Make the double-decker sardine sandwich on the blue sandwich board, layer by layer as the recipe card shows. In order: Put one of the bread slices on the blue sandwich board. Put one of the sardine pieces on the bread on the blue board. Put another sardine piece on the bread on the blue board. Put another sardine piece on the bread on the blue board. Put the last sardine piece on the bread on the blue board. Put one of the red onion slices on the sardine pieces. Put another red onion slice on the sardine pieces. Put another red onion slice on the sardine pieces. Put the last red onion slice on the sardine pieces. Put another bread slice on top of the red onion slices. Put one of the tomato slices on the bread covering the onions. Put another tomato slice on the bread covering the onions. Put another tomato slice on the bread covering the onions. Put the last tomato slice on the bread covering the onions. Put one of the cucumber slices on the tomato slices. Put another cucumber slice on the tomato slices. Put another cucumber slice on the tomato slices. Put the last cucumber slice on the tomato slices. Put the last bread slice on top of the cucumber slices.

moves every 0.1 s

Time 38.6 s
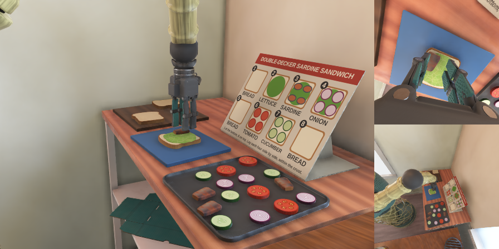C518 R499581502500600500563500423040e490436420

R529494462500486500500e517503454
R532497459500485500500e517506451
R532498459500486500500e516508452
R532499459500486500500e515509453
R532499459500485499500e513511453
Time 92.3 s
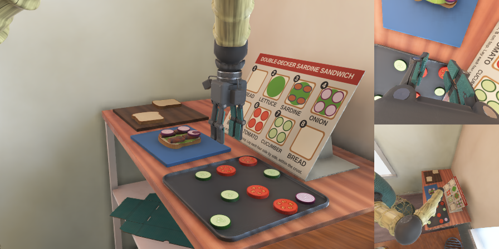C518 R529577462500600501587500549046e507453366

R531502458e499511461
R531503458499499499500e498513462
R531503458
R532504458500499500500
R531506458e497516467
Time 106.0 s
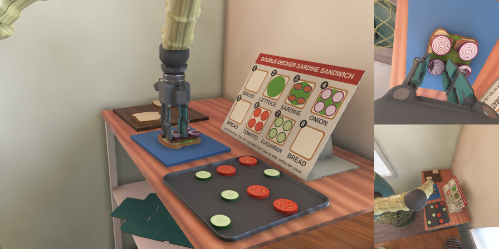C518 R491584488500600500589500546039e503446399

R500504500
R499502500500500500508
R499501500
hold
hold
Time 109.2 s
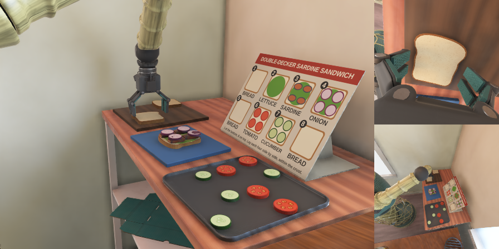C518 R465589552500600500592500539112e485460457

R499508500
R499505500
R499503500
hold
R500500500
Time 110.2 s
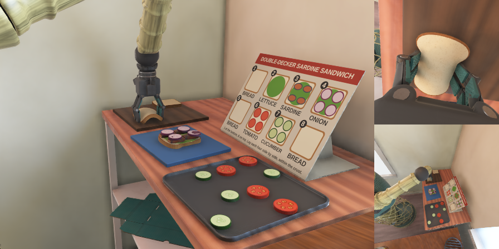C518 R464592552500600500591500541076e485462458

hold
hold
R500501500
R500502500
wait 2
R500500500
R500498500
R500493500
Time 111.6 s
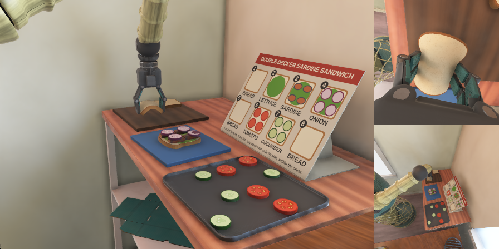C518 R467583547500600500597500525076e484454453

R513486473500518500500
R514490471500519500500e504482477
R515493471499519501500
R516495471499518501500
R515496470499518500500
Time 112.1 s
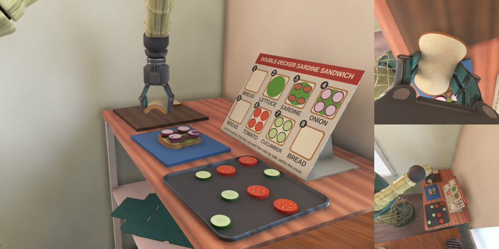C518 R475578531500600500599500489076e486444440

R514496470499518500500
R514497470500518500500e500486479
R516499470500519500500e500487480
R516500470499519500500e499488482
R515500470499518500500e499488483
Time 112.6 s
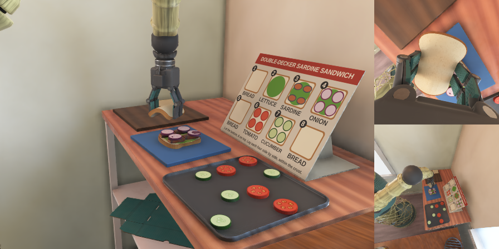C518 R484577514500600500589500455076e486436429

R514500471499518500500e498488483
R514501471500518500500e498489484
R514502472500518500500e497490486
R513503474499519500500e497491490
R510503480499518499500e495492495
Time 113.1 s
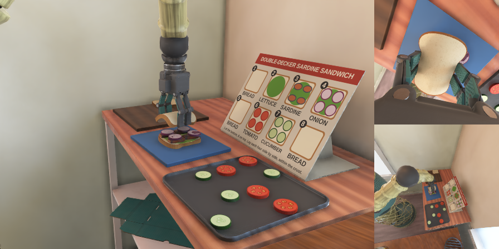C518 R491578499499600500568500427076e485430421

R507502486499517499500
R504501492499514500500
R501500496500509500500
R500501499500504500500
R500500500
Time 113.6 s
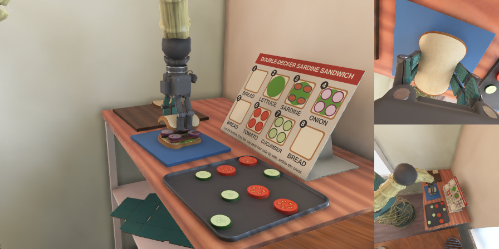C518 R493579496500600500553500415076e482427421

hold
R500500500500500500500
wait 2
R499506500
R499512500
R500513500
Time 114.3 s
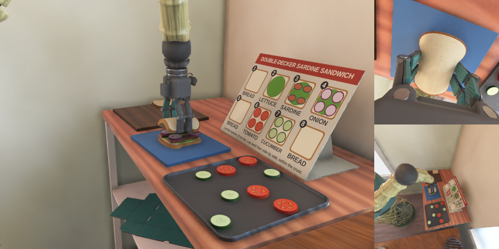C518 R493582496500600500553500415076e483429423

R500509501
R499505500
R499503500500500500536
hold
hold
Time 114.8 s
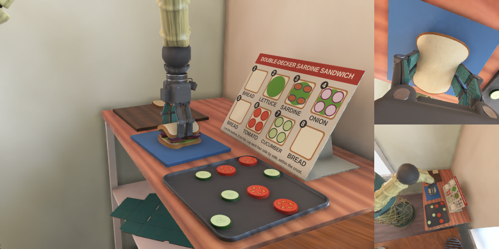C518 R493585496500600500553500415091e483430425

hold
hold
hold
R500499500
R500494500
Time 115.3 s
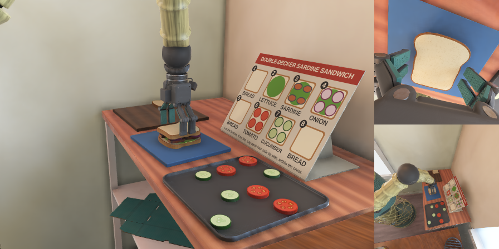C518 R493585496500600500553500415112e483430425

R500489498
R504485493
R510484486e503493477
R519488475e508495468
R526494466500500500460e511498464
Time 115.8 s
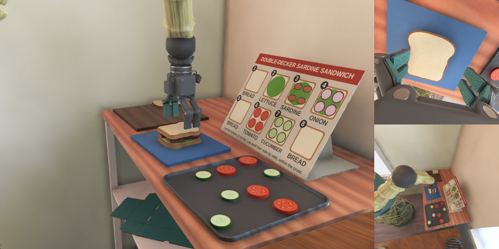C518 R497578489500600500553500415112e484427415

R529498463500500500460e512500463
R528500462500500500460e511502464
R528503462e511503466
R528505462e510505468
R528507462499500499460e510507469
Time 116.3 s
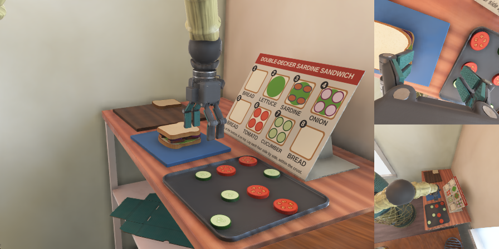C518 R513578468499600501553501415092e491428394

R527510463499500499464
R526512465
R523514469
R517513477e508510485
R512511485
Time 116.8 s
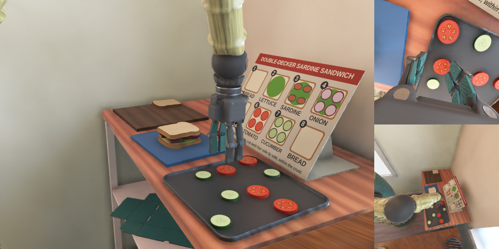C518 R526585451500600500553500416056e496434381

R507507492
R502504496
hold
hold
hold
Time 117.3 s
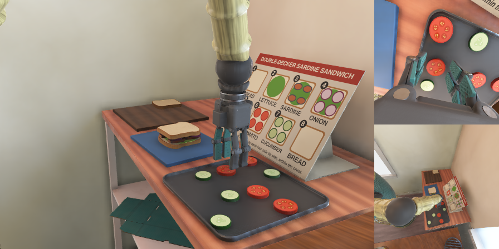C518 R528588448500600500553500415056e497436380

hold
R501507501
R503513501
R502514500
R501511500
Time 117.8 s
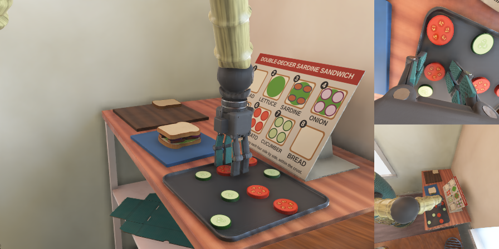C518 R529593448500600500553500416056e499438383

R500506500
hold
R499502500500500500491
hold
hold
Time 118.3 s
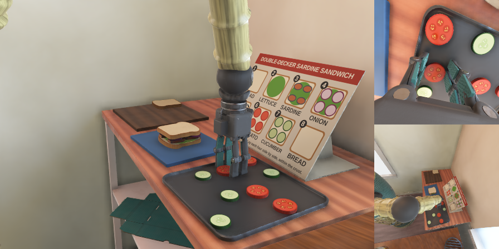C518 R529593448500600500553499415048e499438384

hold
R500501500
R500498500
R500492501501499500500
R499485501501497500500e497496485
R495478504500495500500e495493485
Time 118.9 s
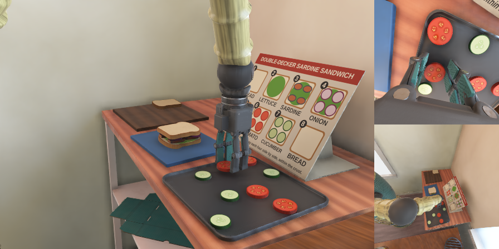C518 R529589448500600500556500417047e498437381

R490472511500493500500
R483472522500491500500
R475476533499491500500
R470482539499492500500e492490523
R468487542500492501500
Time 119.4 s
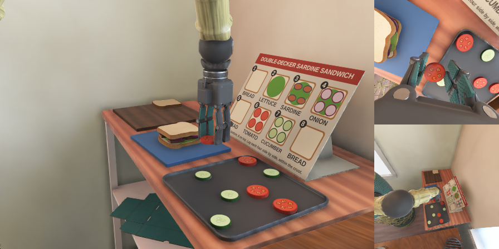C518 R517576464500600500568499427047e493430385

R467491542501491501500
R467494542500491500500
R466497543500492500500e494499535
R466499544501492500500e496502533
R468500541501492501500e494503534
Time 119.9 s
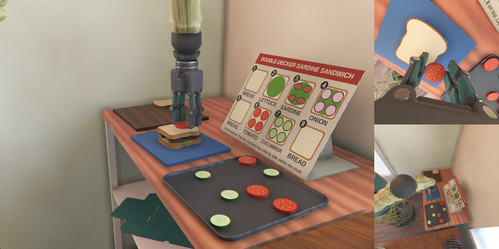C518 R499574488500600500579500439047e489428404

R470502538500491501500e494504533
R474503533500491500500e496506528
R481503525501492500500
R488503516501493501500
R494501508501495501500
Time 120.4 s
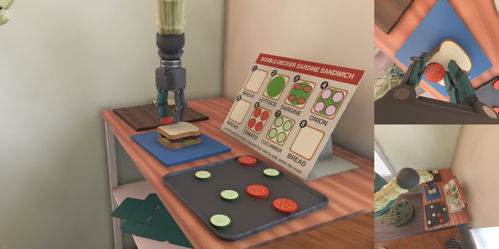C518 R488576502500600500588500452047e487431418

R498501503500497500500
R499500501
hold
hold
hold
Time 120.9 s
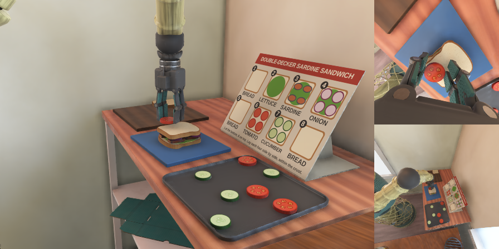C518 R488576502500600500588500453047e487431419

hold
hold
R499505501
R499510501
R499510500
R500507500
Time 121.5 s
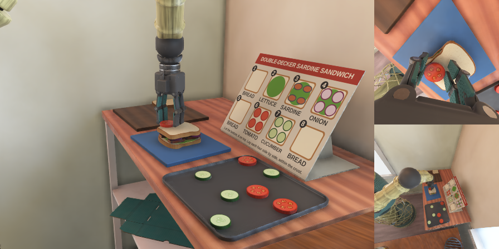C518 R487579502500600500588500453047e487433421

R500504500
R500503500501500500507
hold
hold
R499499500
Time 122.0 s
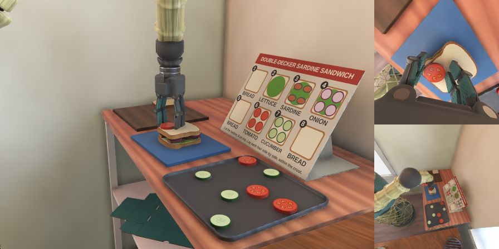C518 R487581502500600500588500453054e487433421

R499498500
R500494500
R501489499
R505485492
R511485483500499500500e505494475
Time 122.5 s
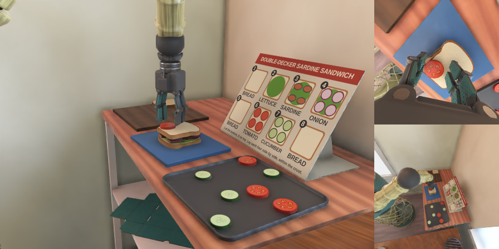C518 R488576501500600500588500453054e487431418

R519489472e509497466
R526495462499499500503e511499460
R529498459500499500500e511501457
R529499458500499500500e510502457
R529500458e509504458
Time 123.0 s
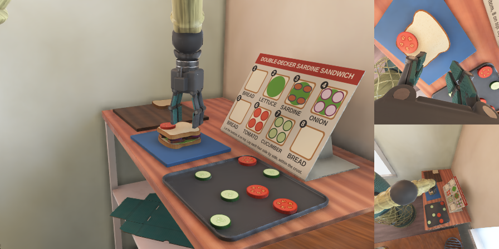C518 R502573481500600501589501455057e492431396

R529501459499499500500e508505460
R529503459e506506461
R528504459499499499500e505507461
R528504459500498499500
R529505459
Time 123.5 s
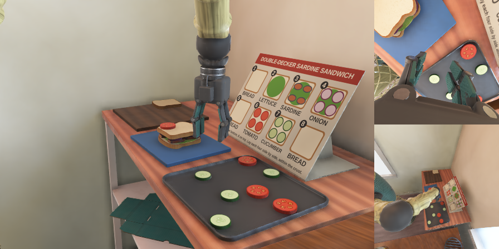C518 R518575458500600501590501457057e496435372

R529507459499499500500e504511465
R529509459e504513465
R528511460499499499500e503514467
R527512461
R525513463500499499500
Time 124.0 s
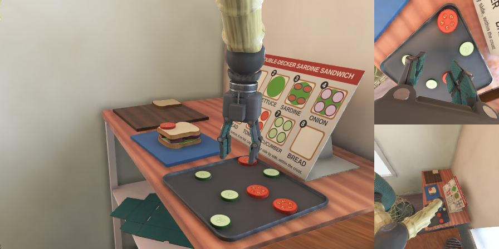C518 R534580435499600500591501459057e498443353

R523515467e503515476
R518515475499499500500e504514483
R513512483499499500500
R506507491
R502503496500499499500
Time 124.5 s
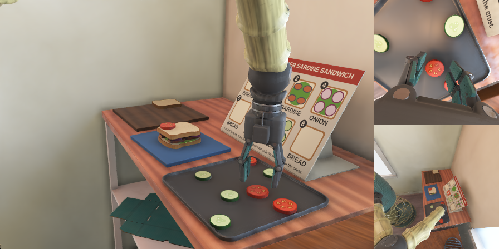C518 R543587423499600500592501461057e500450344

R500500499
hold
hold
R499507501
R498513501
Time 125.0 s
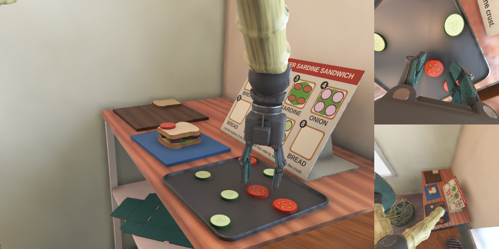C518 R543589423500600500592500461057e500450344

R499514501
R500510501
R499506500
R499502500
hold
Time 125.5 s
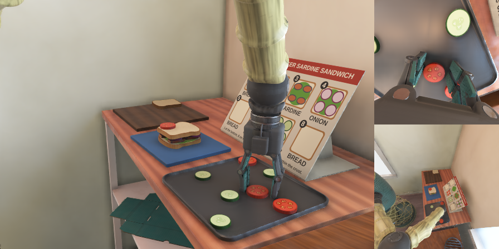C518 R543593423500600500592500461058e502451347

hold
R499501500500500500489
Re501504497
hold
hold
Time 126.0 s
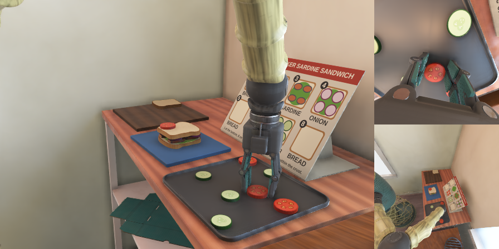C518 R542593423500600500592500461047e502452347

hold
R500500500
R500496500
R500489500500499500500
R499482501500498500500
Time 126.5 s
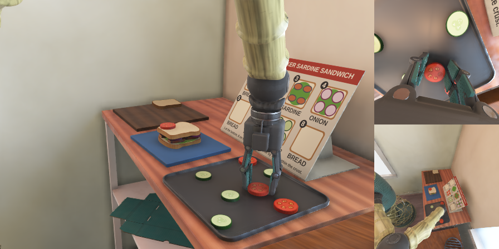C518 R543590423500600500593500462047e501451346

R495476508500496500500
R491473518500496500500e494489501
R485476530500496500500e497488512
R480480538500495500500e499487524
R478485543500495500500e501488531
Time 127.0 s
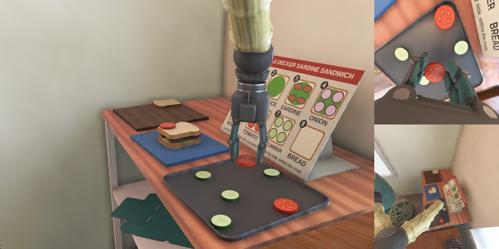C518 R535578437501600500595499470047e499444350

R477489545500496501500e502490534
R477492544500495501500e502492536
R477493544500495500500e502493536
R477495545501496500500e501495537
R477497545501496500500e501496538
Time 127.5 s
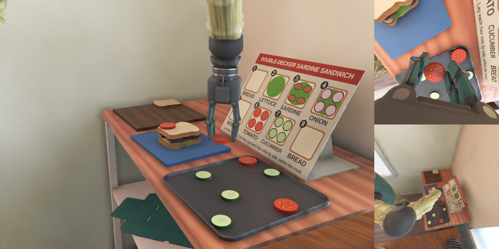C518 R523574461500600500598500478047e499439371

R477498545501495500500e500498539
R477498545501495500500e499498539
R477499545500496500500e499500540
R477500545500496501500
R478502543501495501500
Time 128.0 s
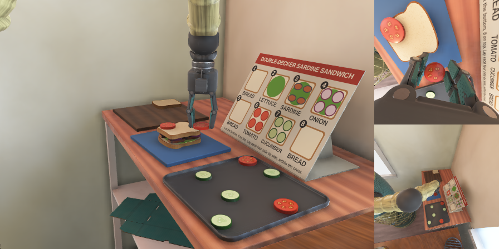C518 R510574486500600499599500487047e498438394

R481503539501495500500
R484503530501496500500
R489503522501496500500e500506517
R494501512501496500500
R498500505
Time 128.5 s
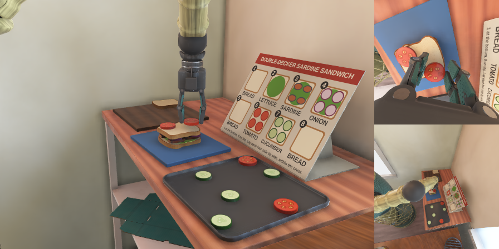C518 R504576499500600500600500495047e497440407

R499500502500499500500
hold
hold
hold
hold
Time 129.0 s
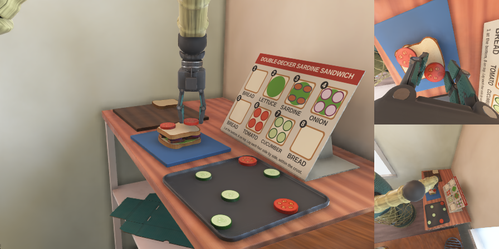C518 R504576499500600500600500495047e497440408

R499505500
R499510500
R500510500
R500507499
R499504499
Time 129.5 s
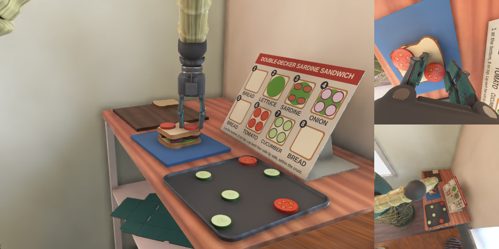C518 R504580499500600500600500495047e498442410

R499502500500500500508
hold
hold
hold
R500499500
R500494500
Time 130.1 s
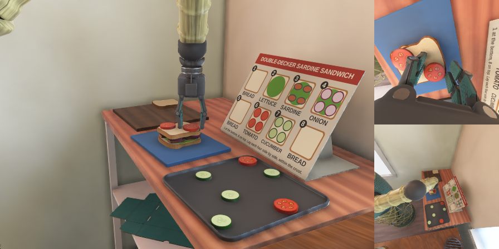C518 R504580499500600500600500495055e498442410

R501488498
R504485491
R510485480e503495473
R517490467e506498462
R524494458e506499456
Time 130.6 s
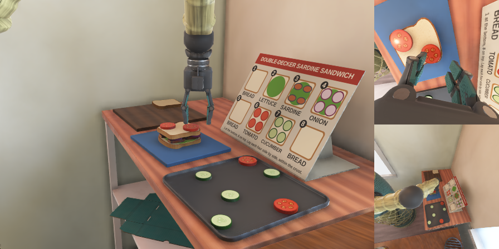C518 R510574488500600500600500495055e499439398

R526498453e505501454
R525499453e504502455
R525500453e504505455
R525501453e503506455
R525503453e501507456
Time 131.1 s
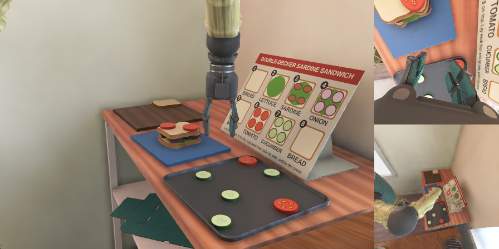C518 R524574462499600500600501495055e501441372

R526504454e500509458
R525504454e499510459
R525505454e498511459
R525507454e497513461
R526509454e497514463
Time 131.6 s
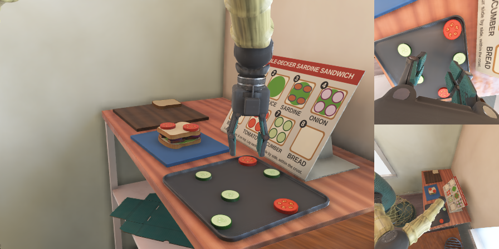C518 R538577436499600500600501495055e500448348

R525510454e496515464
R525512456e496515467
R523514458e497516471
R520515462e498515476
R516514471
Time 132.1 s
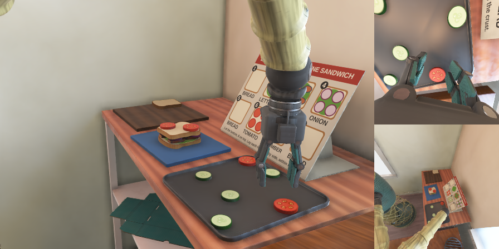C518 R551585413499600500600501495055e499458330

R511512480
R506507490
R502503496
hold
R500500500
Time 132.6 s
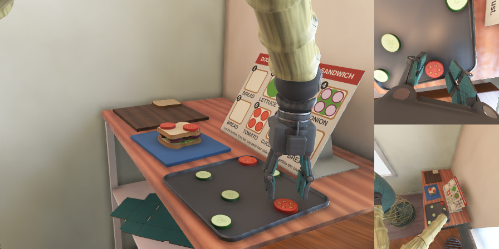C518 R553588409499600500600501495055e499460328

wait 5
R499499501
hold
hold
R499499500
hold
R499501500
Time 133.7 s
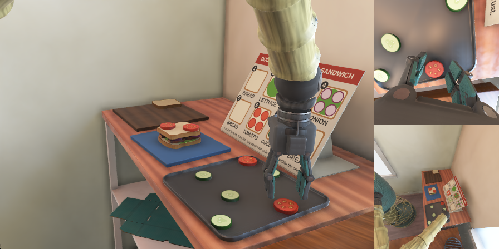C518 R553587409500600500600500495055e499460328

R499507501
R499512501e504507501
R499513501
R499511500
R499506500
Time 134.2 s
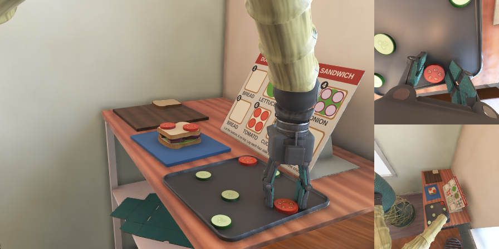C518 R553593409499600500600501495055e501463329

hold
R499501501500500500492
hold
hold
R499502500501500500497
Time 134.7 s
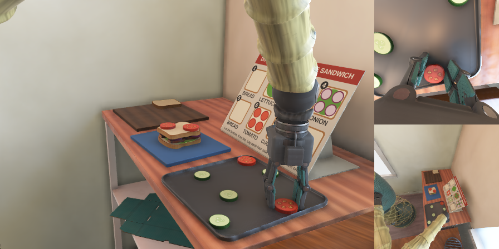C518 R553593409500600499600500495048e501462329

hold
hold
R500501500
R500498500
R500492500
